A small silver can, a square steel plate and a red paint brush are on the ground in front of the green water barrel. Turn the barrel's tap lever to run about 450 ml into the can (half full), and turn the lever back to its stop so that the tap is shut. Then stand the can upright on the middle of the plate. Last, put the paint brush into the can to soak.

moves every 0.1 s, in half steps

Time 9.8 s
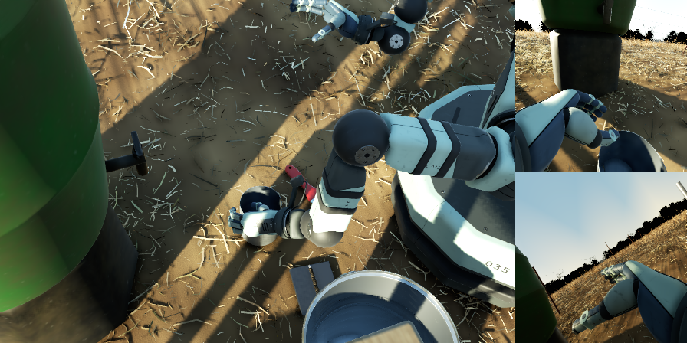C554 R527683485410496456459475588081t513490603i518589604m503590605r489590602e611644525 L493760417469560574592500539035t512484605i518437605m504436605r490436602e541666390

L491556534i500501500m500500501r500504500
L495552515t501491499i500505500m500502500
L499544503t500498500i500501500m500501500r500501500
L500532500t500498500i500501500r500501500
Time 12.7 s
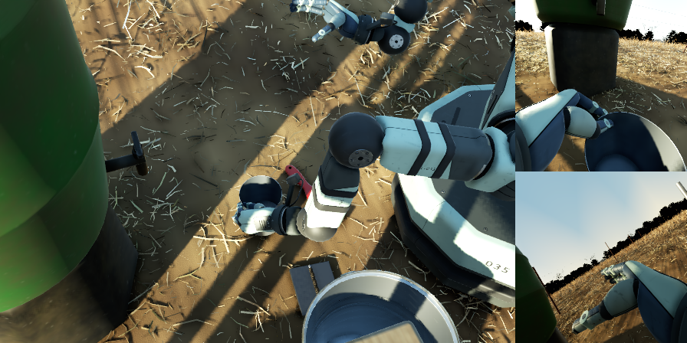C554 R527683485410495456459475588081t513490603i518589604m503590605r489590602e611644525 L493763420468560573592500539000t513467604i517457606m502459604r490462602e540670392

L500498500
hold
L497498499t504468481i498522488m499509495r500503498
L486496492500494500500
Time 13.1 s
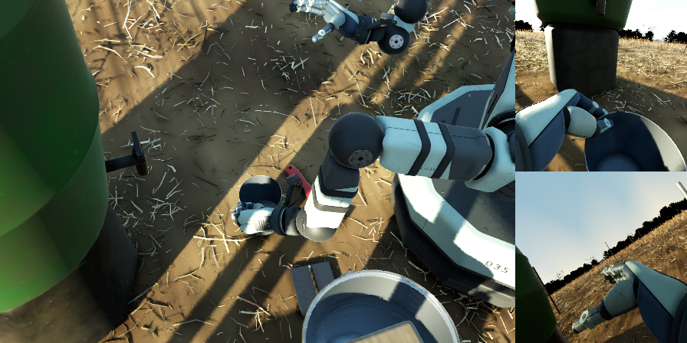C554 R527683485410496456459475588081t513490603i518589604m503590605r489590602e611644525 L492763420468560573592500540000t514467604i518458606m506459605r490462602e540670392

L468496487500486500500
L444496479500476500500
L427498471500470500500
L414496465500464500500
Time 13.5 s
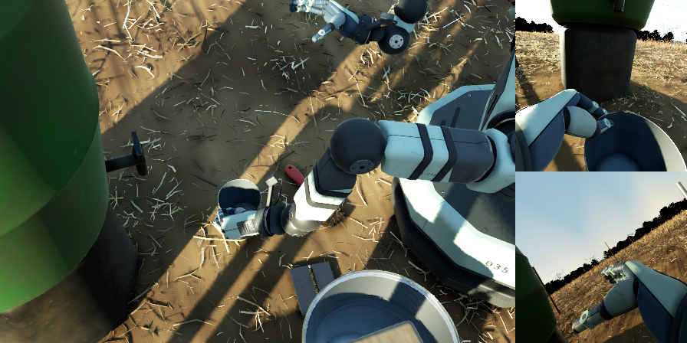C554 R527683485410496456459475588081t513490603i518589604m503590605r489590602e611644525 L479763415456560567583500555000t514467604i518458605m506459605r489462602e540669389

L407496462500460500500
L404494461500458500500
L402494461499458498500
L404494461497460499500
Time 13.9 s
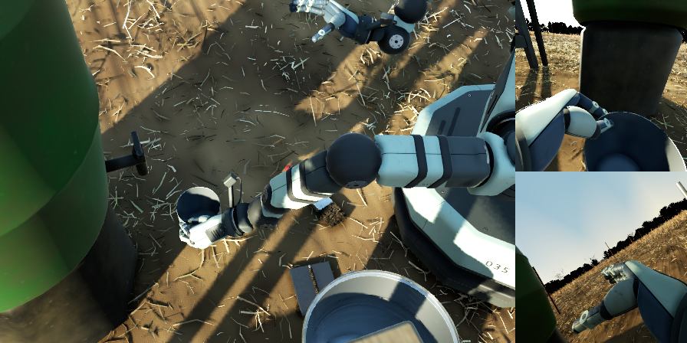C554 R527683485410496456459475588081t513490603i518589604m503590605r489590602e611644525 L458763406439560552564499577000t514467604i518458605m506459605r489462602e539675386

L408496464498460501500
L424504470500466500500
L443510477500474500500
L463520486498484501500
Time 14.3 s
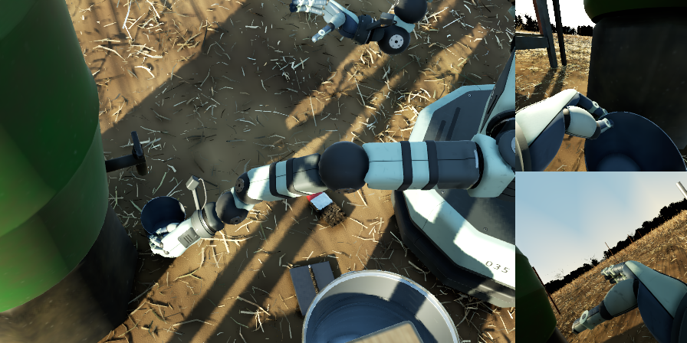C554 R527683485410496456459475588081t513490603i518589604m503590605r489590602e611644525 L442765400429560537546500589000t514467604i518458605m506459605r489462602e538689392

L481528493498490501500
L493530497
L497526499
L500514500
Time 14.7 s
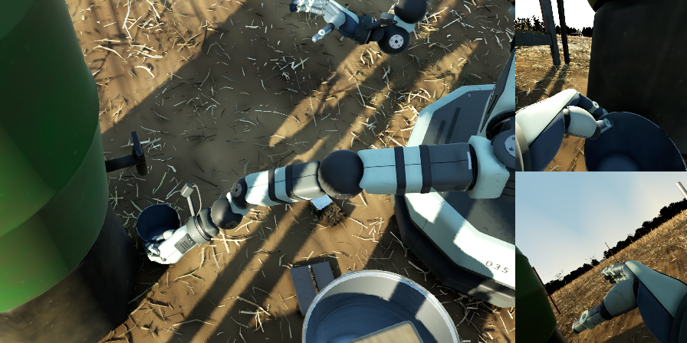C554 R527683485410496456459475588081t513490603i518589604m503590605r489590602e611644525 L441771399428560534543500590000t514467604i518458605m506459605r489462602e539699396

hold
L501496502m499510494r502504498
hold
Lt502475487i498517492m499508495r501503499
